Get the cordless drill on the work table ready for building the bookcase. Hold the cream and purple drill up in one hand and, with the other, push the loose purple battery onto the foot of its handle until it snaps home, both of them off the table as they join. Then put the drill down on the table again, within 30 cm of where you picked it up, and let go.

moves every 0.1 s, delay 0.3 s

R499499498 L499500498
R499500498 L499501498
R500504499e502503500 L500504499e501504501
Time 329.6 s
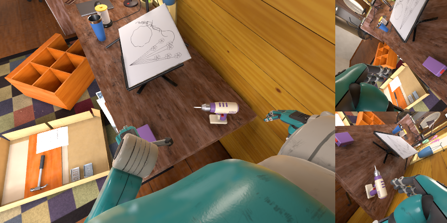C559 R574607299500600500452500588063t510492581i514569582m503570583r492570580l481569568e563572237 L477606288500600500548500412063t510508581i514431582m503430583r492430580l481431568e463585226 E471559

R500508499e503507500 L500508499e501509501
R499512499e503511499 L500512499e501514501
R499517498e503515499 L499516498e500518501
R500521498e502519500 L499521498e500521500
R500524499e501520500 L499525498e500522500
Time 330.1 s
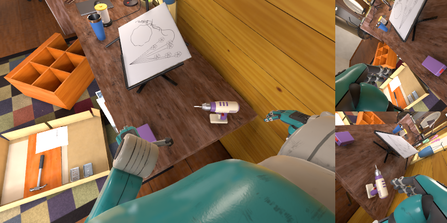C559 R574607299500600500452500588063t510492581i514569582m503570583r492570580l481569568e564570237 L477606288500600500548500412063t510508581i514431582m503430583r492430580l481431568e463584226 E471559

R499525499e501520501 L499526499e501522499
R499523498e501520500 L500523499e501521500
R499520498e501520500 L500521498e501521501
R500521499e501520501 L499522498e500521500
R500520499e501520501 L499521498e500521501
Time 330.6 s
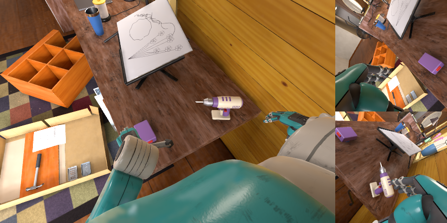C559 R574609299500600500452500588063t510492581i514569582m503570583r492570580l481569568e565569236 L477607288500600500548500412063t510508581i514431582m503430583r492430580l481431568e463584225 E471559

R499520499e501520500 L500520499e501521501
R499520498e501519500 L500519499e501521501
R500521498e501519500 L500521499e500521501
R500520498e501519500 L499520498e500521501
R499519499e501520500 L499519498e501521501
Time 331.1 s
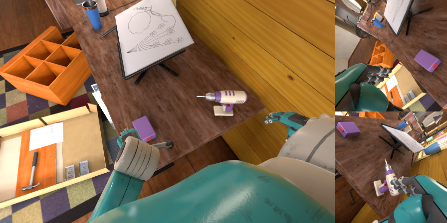C559 R574609299500600500452500588063t510492581i514569582m503570583r492570580l481569568e565569236 L478608288500600500548500412063t510508581i514431582m503430583r492430580l481431568e463584224 E471559

R499520499e501520501 L500521499e501521501
R500520499e501520501 L500521499e501521501
R500521499e501520501 L500521499e500521500
R500520498e501520500 L499520498e500521501
R499520498e501520500 L499520498e500522501
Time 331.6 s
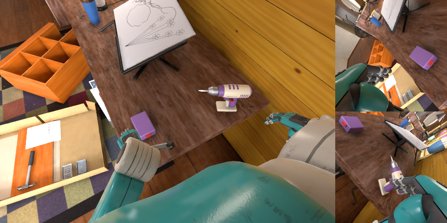C559 R575609298500600500452500588063t510492581i514569582m503570583r492570580l481569568e566568235 L478608287500600500548500412063t510508581i514431582m503430583r492430580l481431568e464584224 E471559

R499520499e501520500 L500521499e501522501
R499520499e501520501 L500521499e501522501
R500522499e500521501 L500522499e500522500
R500521499e500520501 L499521498e500522500
R499520499e501520500 L499520498e500521501
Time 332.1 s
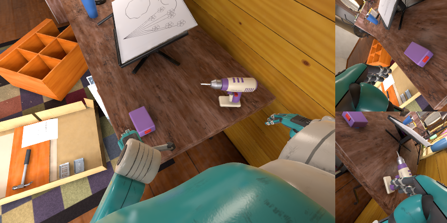C559 R575608297500600500452500588063t510492581i514569582m503570583r492570580l481569568e567567234 L479607286500600500548500412063t510508581i514431582m503430583r492430580l481431568e464584223 E471559

R499520498e500520500 L499520499e500521501
R500520498e500520500 L500521499e501521501
R500520499e501519501 L500520499e501521501
R500519499e501518501 L500519499e500521501
R500516499e502517500 L499516499e500521502
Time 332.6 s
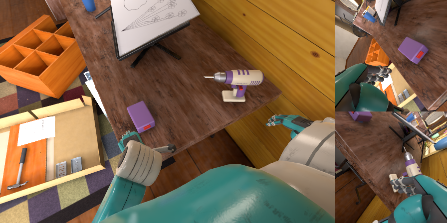C559 R576609296500600500452500588063t510492581i514569582m503570583r492570580l481569568e567566233 L479607286500600500548500412063t510508581i514431582m503430583r492430580l481431568e464584223 E471559

R499512499e502515499 L499512499e501519502
R499507499e501510500 L500507499e501512502
Re501504500 Le500505501
hold
hold
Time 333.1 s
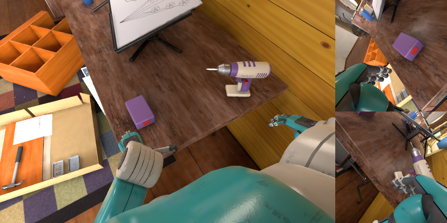C559 R576607295500600500452500588063t510492581i514569582m503570583r492570580l481569568e569565232 L479605285500600500548500412063t510508581i514431582m503430583r492430580l481431568e465584222 E471559

E499499
E491484
E478459
E466437
E464433
R500500498 E474452
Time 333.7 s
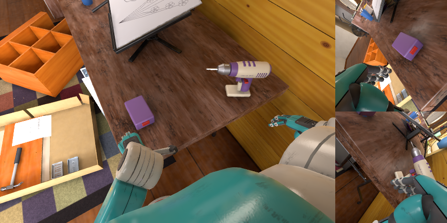C558 R576607296500600500451500587063t510492581i514569582m503570583r492570580l481569568e569566232 L479606284500600500549500413063t510508581i514431582m503430583r492430580l481431568e465585222 E471558

hold
hold
hold
hold
hold
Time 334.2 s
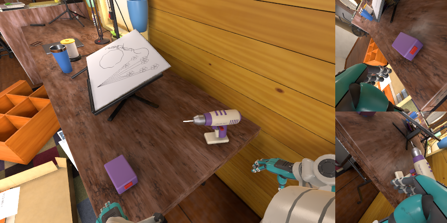C542 R565612303500600500439500579063t510492581i514569582m503570583r492570580l481569568e568571239 L472611277500600500561500421063t510508581i514431582m503430583r492430580l481431568e467591213 E462542

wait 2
Rt500498500i500503499m500501500
Rt500493497i500509496m500506498r500503499l500501499
Rt500488493i500514491m500512493r500509495l499505496
Rt499486490i500514489m500514490r500512493l499508494
Rt499489491i500511491m500512491r500512492l498513489
Ri500505495m500508494r500508494l499510491
Rt501497498m500504497r500507494
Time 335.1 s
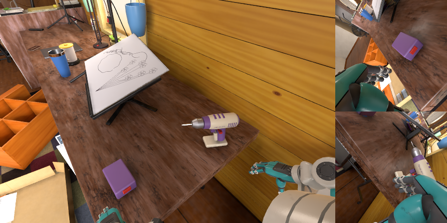C541 R565613303500600500438500579063t510486579i514577579m503575581r492573579l482569567e568572240 L471611277500600500562500421063t510508581i514431582m503430583r492430580l481431568e467591213 E462541

Rt501499499i500500499l500503496
Rl499502497
Lt500502500i500497499m500499500
Lt500507497i500491496m500494498r500497499l500499499
Lt500512493i500489493m500488493r500492496l499495497
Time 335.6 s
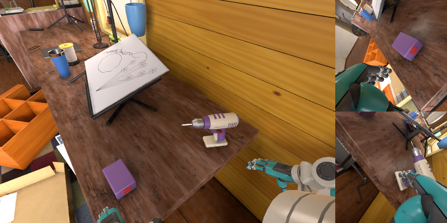C541 R565613303500600500438500579063t510475570i514587571m502588571r492588569l480581557e568572240 L471611277500600500562500421063t510508581i514431582m503430583r492430580l481431568e467591213 E462541

Lt500514490i500484488m500487491r500486491l499491493
Lt499511491i500489491m500488490r500486490l498487488
Li500494494m500492494l499491491
Lt500503498i500497496r500495496
Lt501501499i500498497r500498498
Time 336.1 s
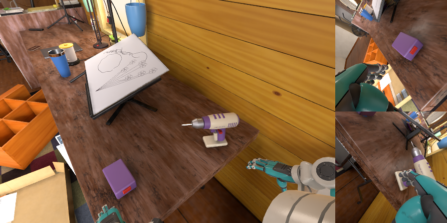C541 R565613303500600500438500579063t510475570i514587570m502588571r492589568l480582556e568572240 L471611277500600500562500421063t510519575i514420577m503420577r492422576l481427565e467591213 E462541

R499499499 Li500497496l500498497
R494499500500498500500 L497499499501501497500i500498497
R488498501500495500500 L494496499502501494500i500498497
R480496502500491500500 L491494498504502491500i500498497l499498497e489500496
R472495503500488500500l500501499 L489492499505503488500i500498497e480499495
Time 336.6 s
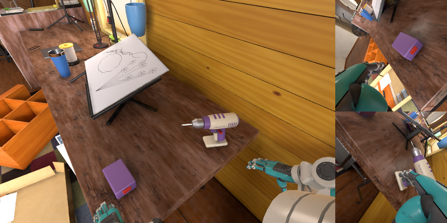C541 R565613303500600500438500579063t510475570i514587570m502588571r492589568l479582555e568572240 L471611277500600500562500421063t510525570i514414573m503412571r492412568l480420558e467591213 E462541

R466494505499486500500 L487491499506503485500i500498497e475497495
R462494506499484500500 L486490499506503484500i501498497e474496494
R460494506499483500500 L486489499506503484500i501498497l499498497e477495493
R459493506499483501500 L486489500506504483500i501498497
R458493506499482501500 L486490500506504483500i500499497
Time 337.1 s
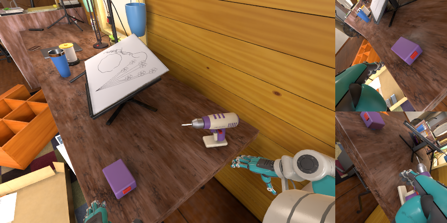C541 R553611305500600499425501567063t510475570i514587570m502588571r492589568l479583554e568572243 L467608277518598507558495419063t510525570i513414573m503412571r492412568l480419557e459591211 E462541

R457493506500482501500 L486490499506503484500
R457493506499482500500 L486490499507503484500
R458493506499482500500 L487491499507504484500i500499499
R458493506499482501500 L487491499506504484500
R458493506499482501500 L487490499506503484500
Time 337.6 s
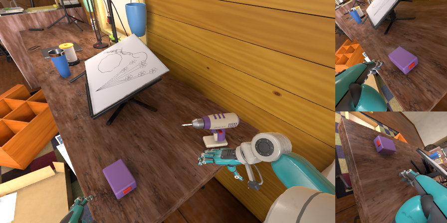C541 R531608309500600497408502539063t510475570i514587570m502588571r492589568l479583554e568574256 L460603278547587515550487414063t510525570i514413571m503412571r492412568l480418556e450589206 E462541

R458493506499482500500 L486490500506503484500
R458493506500482500500 L486491500506504484500
R458493506500483501500 L486491500506504483500
R458493505499483501500 L487490499506503483500
R459493505499483501500 L487490499507503483500
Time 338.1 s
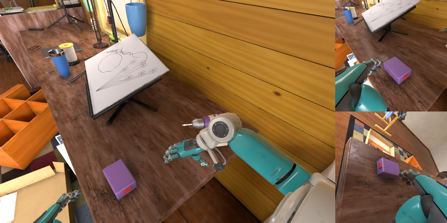C541 R509605313502600495400502507063t510475570i514587570m502588571r492589568l479583554e560574276 L454597278571568520540484410063t510525570i514412570m503412571r492412568l479418555e444586204 E462541

R461493505499483501500 L487491500507504483500
R463493505500484500500 L487491500506504484500
R465493505500485500500 L487490500506503484500
R467494504499486501500 L487490500506503483500
R469494503499487501500 L488490500507504483500
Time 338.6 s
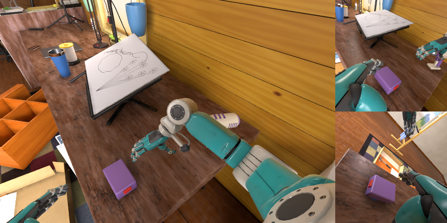C541 R487602316503600494403501475063t510475570i514587570m502588571r492589568l479583554e541574290 L447592279589540520529485405063t510525570i514412570m503412571r492412568l479417555e442585206 E462541

R472495503500488500500 L488490500507504484500
R475496503500489500500 L488491500506504484500
R478496502500491501500 L489490500506503483500
R481496502500492501500 L489490500506503483500
R485496501500493500500 L489491500506504484500
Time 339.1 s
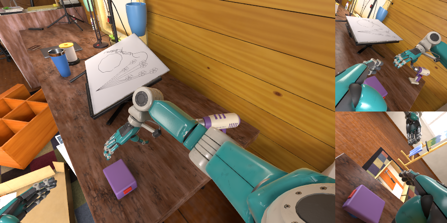C541 R470599319505600494412501452063t510475570i514587570m502588571r492589568l479583554e521568296 L441586279598509517518489402063t510525570i514412570m503412571r492412568l479417555e441583212 E462541

R490497500500495500500 L490491500506504485500
R494498499500497500500 L492492500505503487500
R498498497500498500500 L494493500504502489500
L496494499503501492500
R502498496 L498495499503501494500
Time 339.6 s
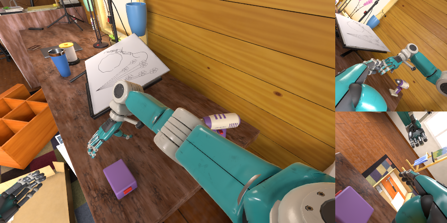C541 R460598321505600494420500440063t510475570i514587570m502588571r492589568l479583554e505557297 L434581280597478509509496400063t510525570i514412570m503412571r492412568l479417555e438579221 E462541

L500496499
hold
hold
hold
hold
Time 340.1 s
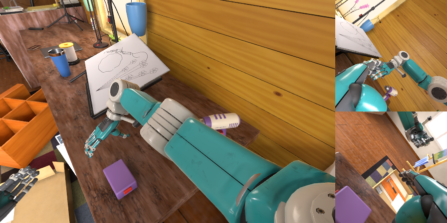C541 R459598321505600494421500438063t510475570i514587570m502588571r492589568l479583554e501552296 L431579280593464505506501400063t510525570i514412570m503412571r492412568l479417555e437575226 E462541

R503500496 L502500498
R503504496e498505500 L502505498e499503505
R503511496e500517500 L502511498e501512505
R503519496e500523500 L502518499e500518506
R503524497e497521500 L502523499e498517507
R502524497500500500500e498522501 L502523498e498517506
R502520496e501526501 L502520498e499520504
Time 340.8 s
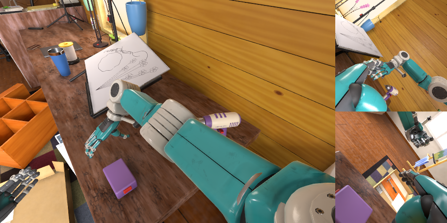C541 R459598321505600494421500438063t510475570i514587570m502588571r492589568l479583554e501553296 L431579280593464505506500400063t510525570i514412570m503412571r492412568l479417555e437576227 E462541

R503518496e503528501 L502519498e500521503
R503518496e502527501 L502518498e500522503
R503519496e501526501 L502518498e501522502
R502520497e500525500 L502519498e500521502
R502519497e499524501 L502519498e500522502
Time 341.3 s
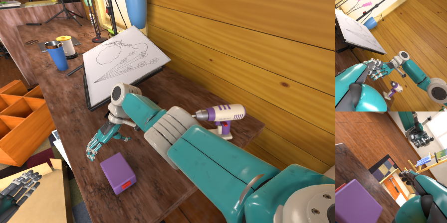C541 R460600320505600494421500438063t510475570i514587570m502588571r492589568l479583554e503557295 L432581279593464505506500400063t510525570i514412570m503412571r492412568l479417555e438576227 E462541

R502518497e500525501 L502518498e500522502
R502518497e500525501 L502517499e501522503
R502514497e500524501 L502514499e502524502
R502508497e500519501 L502508498e502519501
Le500508502
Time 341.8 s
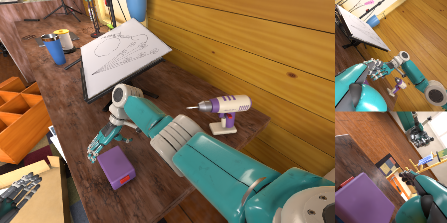C541 R461599319505600494421500438063t510475570i514587570m502588571r492589568l479583554e505560294 L433581277593464505506500400063t510525570i514412570m503412571r492412568l479417555e441578225 E462541

hold
hold
hold
hold
R502504498
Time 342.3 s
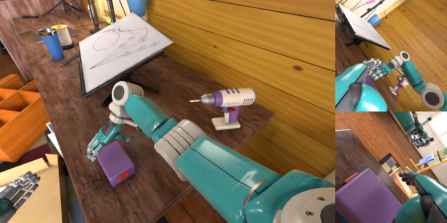C541 R462597318505600494421500438063t510475570i514587570m502588571r492589568l479583554e506562293 L434578276593464505506500400063t510525570i514412570m503412571r492412568l479417555e443580224 E462541

R502509497
R502513497
R502515497
R502513497501500501500
R502510497
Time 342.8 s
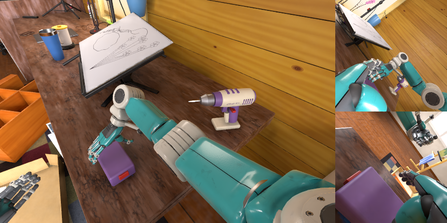C541 R462600318505600494421500438063t510475570i514587570m502588571r492589568l479583554e506562293 L434578276593464505506500400063t510525570i514412570m503412571r492412568l479417555e443580224 E462541

R502507497
R502504497
R502502497
R502501497
hold
